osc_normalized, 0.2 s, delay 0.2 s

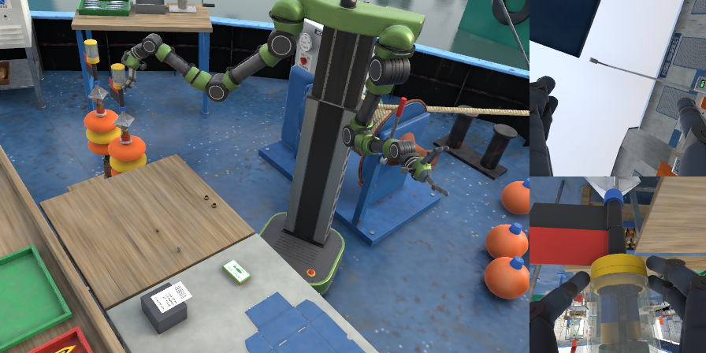R 333 -882 1153, 59 -17 -79, 27 96 0, 61, tips 0 -39 145, 12 39 147, -12 38 147. L 402 523 1298, 59 55 59, 43 40 -81, 126, tips 0 75 145, 12 -74 147, -12 -74 147. Base. Camera 1775 412 2178, -73 -28 -63, -43 90 10

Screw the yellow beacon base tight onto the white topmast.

[0.000, 0.000, 0.000, 0.000, 0.000, 0.000, 0.41, 0.000, 0.075, -0.011, 0.000, -0.060, -0.010, 0.000, -0.063, -0.006, 0.000, 0.000, 0.000, 0.000, 0.000, 0.000, -1.00, 0.000, 0.000, 0.000, 0.000, 0.000, 0.000, 0.000, 0.000, 0.000, 0.000, 0.000, 0.000]
